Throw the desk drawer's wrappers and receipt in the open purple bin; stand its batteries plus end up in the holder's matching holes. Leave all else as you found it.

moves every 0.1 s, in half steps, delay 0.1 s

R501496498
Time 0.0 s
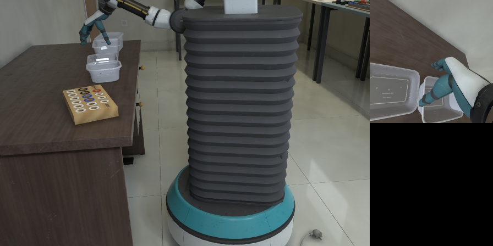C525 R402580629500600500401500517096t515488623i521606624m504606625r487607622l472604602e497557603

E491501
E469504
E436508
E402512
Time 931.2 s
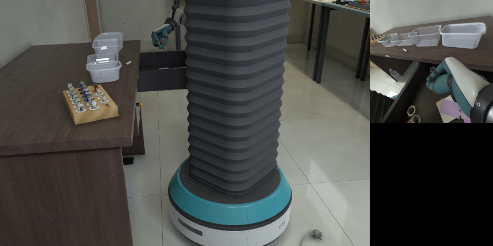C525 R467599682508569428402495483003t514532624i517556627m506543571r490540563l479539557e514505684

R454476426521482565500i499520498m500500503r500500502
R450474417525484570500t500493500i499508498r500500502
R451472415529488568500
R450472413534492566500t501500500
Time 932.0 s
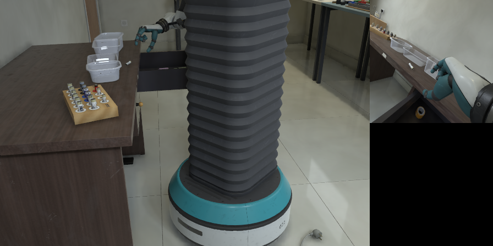C525 R446591653455579457436439454035t515512624i515581626m506543574r490540566l479539559e515496690

R471488416550492528500
R481496423553486520500
R489502431552482514500
R495504436552478507500
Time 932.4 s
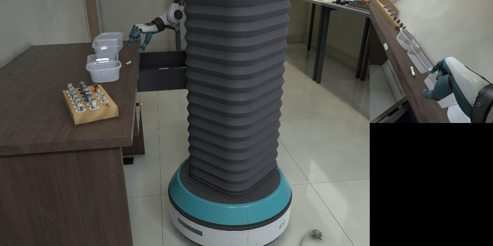C525 R441590639443580481450447431035t515513624i515581626m506543574r490540566l479539559e508493692

R498506442550476504500
R499506448548474500500
R496508456544476496500
R490506463540482491500
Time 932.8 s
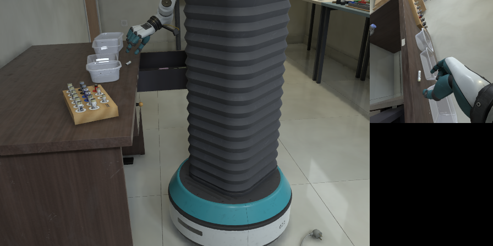C525 R440592628443582499465475409034t515513624i515581626m506543574r490540566l479539559e492489691

R483504468534486489500
R480502476527490486500
R484502483520494487500
R489502490514498487500
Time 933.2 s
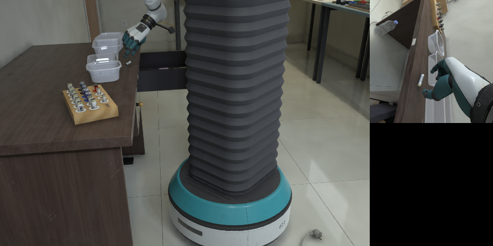C525 R437593624449585511471495404034t515513624i515581626m506543574r490540566l479539559e477486688

R495500494508500490500
R497498497
hold
hold
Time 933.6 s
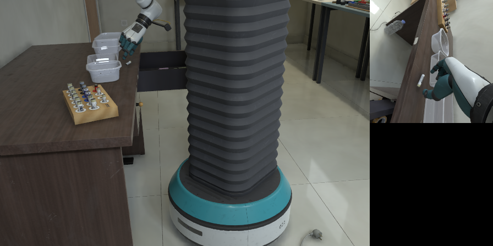C525 R436593623453587514471500404034t515513624i515581626m506543574r490540566l479539559e473485686

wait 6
R499500498
hold
hold
R501498497
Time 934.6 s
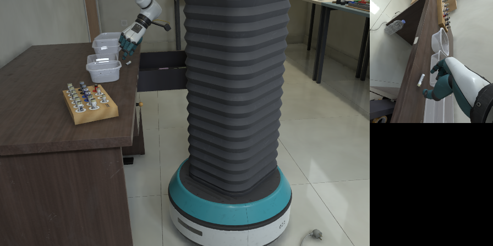C525 R436593623453587514471500404034t515513624i515581626m506543574r490540566l479539559e473485686

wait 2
R502512499501496502500
R500526500501494502500
R500530500
R499526498
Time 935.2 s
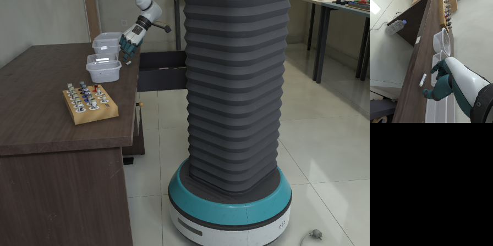C525 R436597624452586514473500404034t515513624i515581626m506543574r490540566l479539559e478490687

R501520497
R500514496
hold
hold
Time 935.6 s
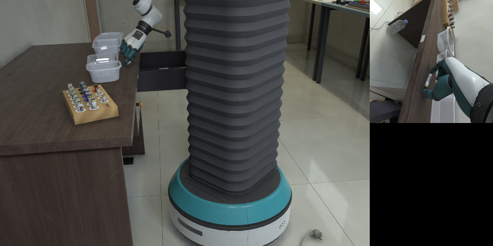C525 R436601623451586513474500404034t514512624i514580625m506543574r490540566l479539559e481494686

hold
R500498500
R502496499t501501500i501502500
R504496498500504500500t501501501
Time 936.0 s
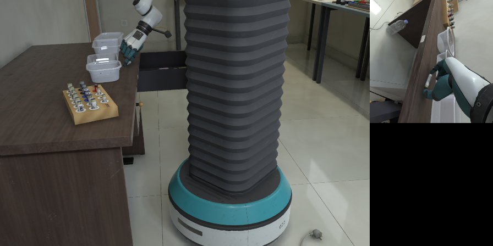C525 R436600624452586513474500404034t515513624i515581625m506543574r490540566l479539559e481493686

R505498496500506500500
hold
R501500497t501500500i500499500
hold
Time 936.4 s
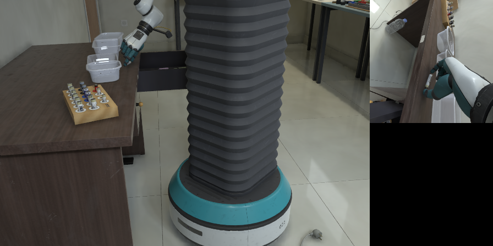C525 R437600623452586514471500404034t514513625i515581625m506543574r490540566l479539559e482494686

Rt502500499
hold
hold
R497500499t501505500i500495500
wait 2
R497500499t501504500i501495500
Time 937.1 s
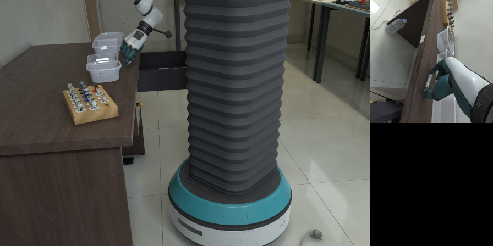C525 R437601623452586514471500404030t514516624i514578625m506543574r490540566l479539559e482494686

Rt501504500i501495500
Rt501504500
Rt501504500i500495500
Rt501504500i500495500
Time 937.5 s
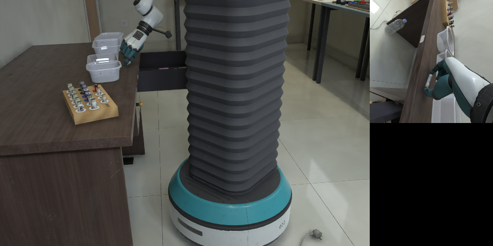C525 R436600623452586514471500404026t514518624i514575626m506543574r490540566l479539559e482494686

Rt501504500i500494500
Rt501502500i501497500
Rt502507499i502492499m500500498r500500498l500500499
Rt502511498i502488497m500500497r500500497l501500497
R498498501m500500497
Rt502512498i502488498m500500497r500500497l501501497
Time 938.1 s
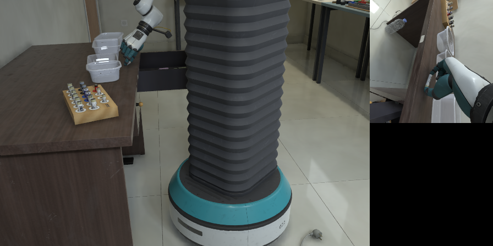C525 R436600623452586514471500404024t514520624i515573625m507543572r490540563l479539557e482494686

Rm500500497r500500497
Rm500500497r500500497l500500498
Rt501512498m500500497r500500497l500500498
hold
Rm500500497r500501497l500501498
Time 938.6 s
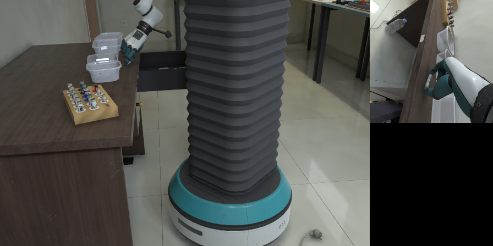C525 R436600624452586514471500404024t514520624i515573625m507543567r491540559l479540553e482494686

hold
R499496498m500500497l500501498
R499484498m500501498r499501499l500501499
R502468499502502499500t501510498i500490498
R520456511506512499500t501506499i500494499r499502499
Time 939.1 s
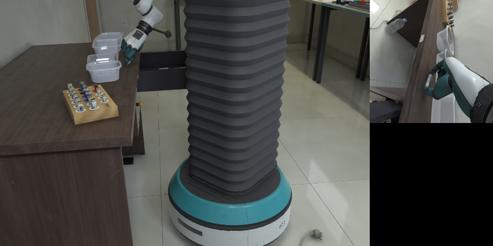C525 R436599624452586514471500404024t514520624i515573625m507544563r490541557l478541551e479491687

R535456528513528499500t501505499i500495499m500500501r500501501l500500501
R533472553519554503500t501506499i501494499m500500502
R520488574522576505500t501508499i501493499
R510498590525590511500t500509499i501492499
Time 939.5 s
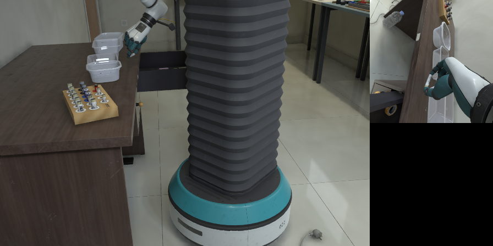C525 R442592634459583537443509419025t515519624i515573625m507544565r490543558l478541552e479487688

R505498594526590514500t500510499i501491499m500500499r500500499
R505500594528588518500t500511498i501489498l501500499
R503500589527584521500t501512498i502488498m500501498
R489506573522572525500r500501499l500500499
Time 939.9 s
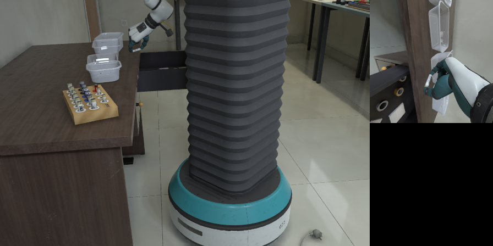C525 R444592654483571568406510466024t515520624i515573625m507545564r490542557l479541551e489498686

R475512553518554525500
R477526528510532517500
R489534509t501510498i501490498
R499532498t501511498i501489498
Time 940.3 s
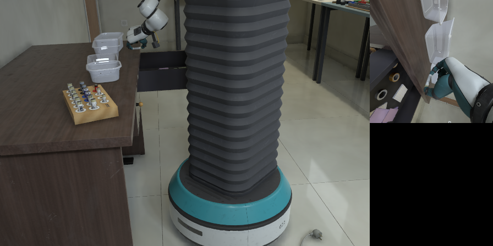C525 R441595662494564576400500491024t515520624i516573625m507545563r490543556l478541551e495509681

R501524497t500507499i500492499
R501516497t501505499i500495499m500499501r500499501l501500501
R499510498m500499502r500499502l501500502
R499504498m500499503l501499502
